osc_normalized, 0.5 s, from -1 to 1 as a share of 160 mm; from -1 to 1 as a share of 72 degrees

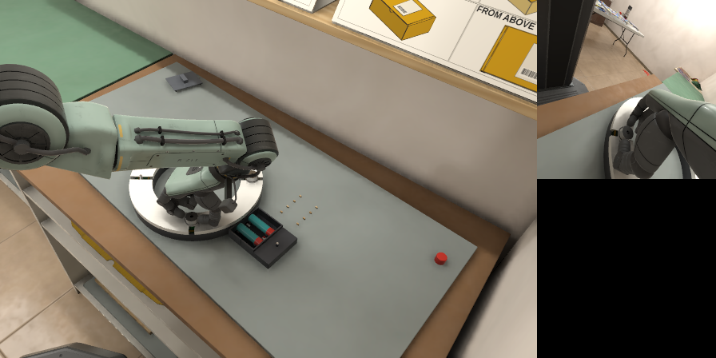R 488 -82 809, 1 0 -100, -44 90 0, 16, tips 22 32 129, 23 81 130, 8 53 89, -13 48 79. Base. Camera 168 -549 1510, 53 45 -72, 68 -73 5

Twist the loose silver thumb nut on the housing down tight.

[-0.008, 0.004, -0.003, 0.001, -0.001, 0.318, 0.72, 0.000, 0.000, 0.000, 0.000, 0.000, 0.000, 0.000, 0.000, 0.000, 0.000, 0.000, 0.000, 0.000, 0.000, 0.000]
